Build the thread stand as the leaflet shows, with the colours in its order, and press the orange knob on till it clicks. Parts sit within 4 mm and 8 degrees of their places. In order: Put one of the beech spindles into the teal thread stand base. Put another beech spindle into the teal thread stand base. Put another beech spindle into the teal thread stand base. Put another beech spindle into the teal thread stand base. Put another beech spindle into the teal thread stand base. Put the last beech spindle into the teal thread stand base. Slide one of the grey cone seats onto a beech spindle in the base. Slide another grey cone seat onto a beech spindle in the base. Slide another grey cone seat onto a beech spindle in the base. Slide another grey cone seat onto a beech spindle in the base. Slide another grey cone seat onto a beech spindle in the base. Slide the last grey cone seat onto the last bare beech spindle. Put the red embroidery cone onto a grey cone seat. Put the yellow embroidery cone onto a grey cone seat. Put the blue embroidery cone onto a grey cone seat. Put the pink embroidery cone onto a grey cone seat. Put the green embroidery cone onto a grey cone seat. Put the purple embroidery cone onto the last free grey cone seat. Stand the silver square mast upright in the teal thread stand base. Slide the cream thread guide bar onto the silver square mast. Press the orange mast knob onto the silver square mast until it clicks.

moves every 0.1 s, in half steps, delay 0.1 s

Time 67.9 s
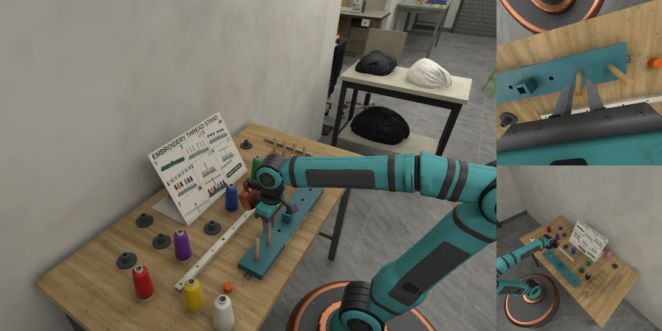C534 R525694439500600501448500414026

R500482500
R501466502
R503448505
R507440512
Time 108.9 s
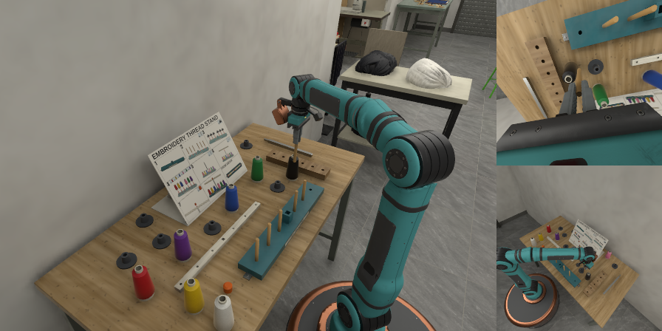C534 R556666531500600501448501415011

R572568426
R555570441
R537564461
R521554478
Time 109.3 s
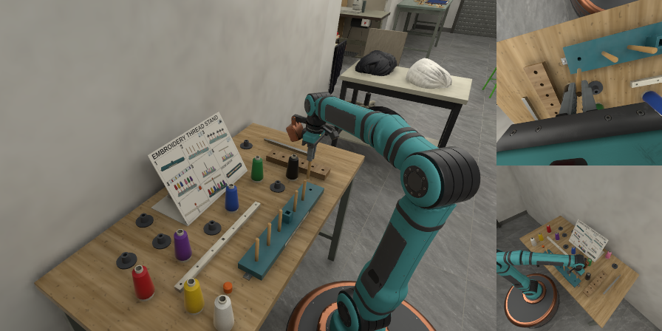C534 R569678518500600501448501415011

R510536489
R504520495
hold
hold
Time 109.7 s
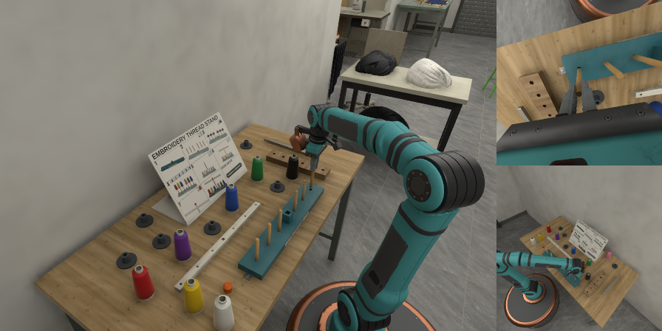C534 R571686516500600501448500415011

R502498499
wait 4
R501502497
R499506498
R499510498
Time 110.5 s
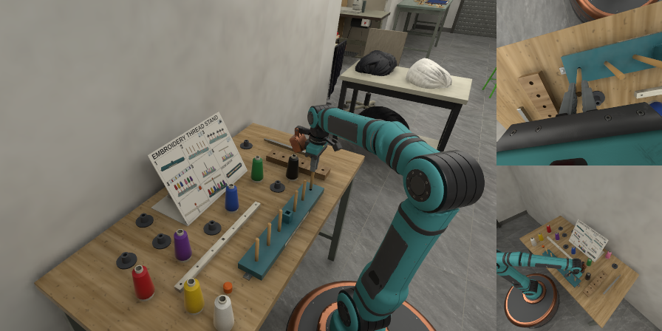C534 R572687516500600501448501415011

R501512497
R502512499
R502512499
R502512499
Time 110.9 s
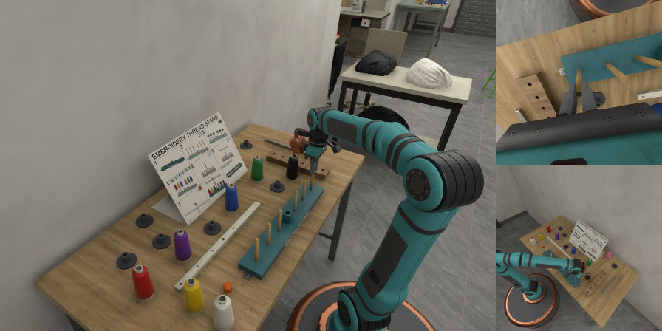C534 R571689516500600501448501415011

R501512497
R501512497
R501512497
R501512497
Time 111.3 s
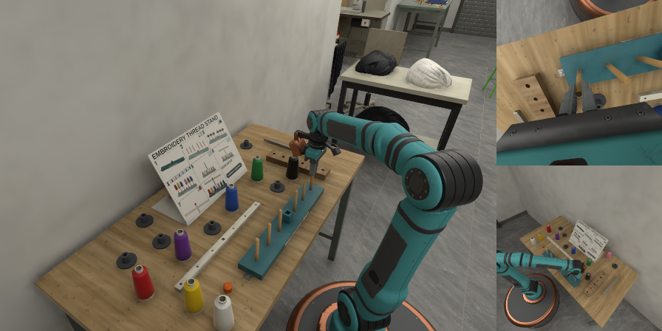C534 R571691516500600501448501415011

R502510499500500500515
R502506499
hold
hold
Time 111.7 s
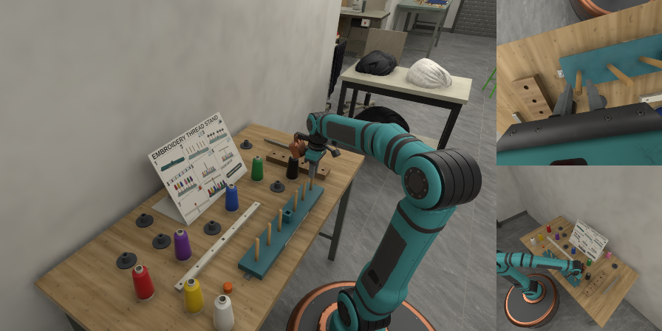C534 R571693516500600501448500415026

R501498497
hold
hold
R501482497
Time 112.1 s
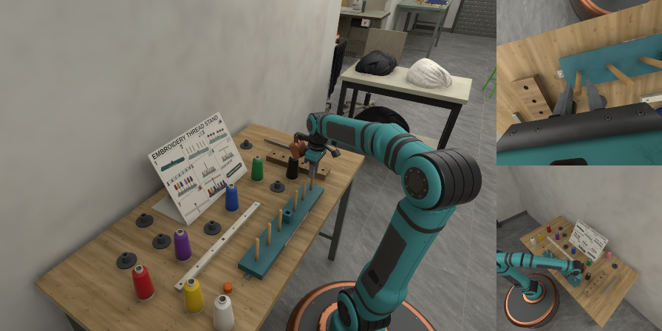C534 R571694516500600501448500415026

R501466497
R496448498
R487442494
R460444485
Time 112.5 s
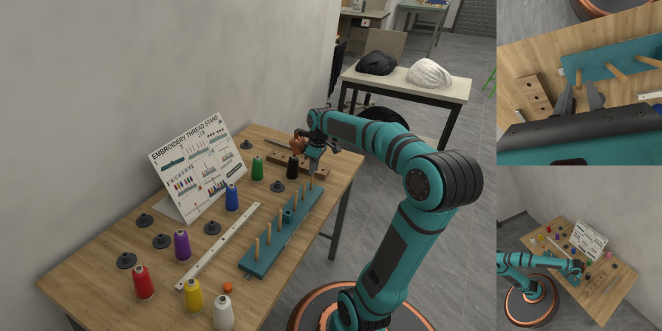C534 R571688516500600501448501415026

R429450473
R399460461501502502500
R381468455501506502500
R371476455502510503500
